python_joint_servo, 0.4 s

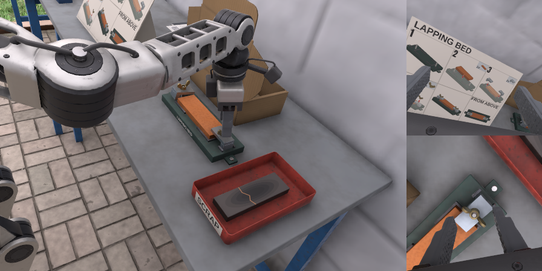R joints 71 44 -65 61 -113 89 49, 571 -387 928, 10 -8 -99, -59 -81 0, 48. L joints 17 74 20 135 69 -68 -128, 438 304 1222, 91 -21 -37, -9 -95 32, 110. Torso joints 436. Camera 173 -745 1335, 52 55 -65, 80 -59 14
right.servo_j([1.240, 0.775, -1.133, 1.064, -1.972, 1.546, 0.854])
right.gripper.move(0.048)
left.servo_j([0.294, 1.290, 0.343, 2.361, 1.202, -1.192, -2.242])
left.gripper.move(0.110)
torso.move(0.436)

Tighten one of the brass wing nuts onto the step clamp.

right.servo_j([1.297, 0.688, -1.125, 0.849, -1.907, 1.629, 0.728])
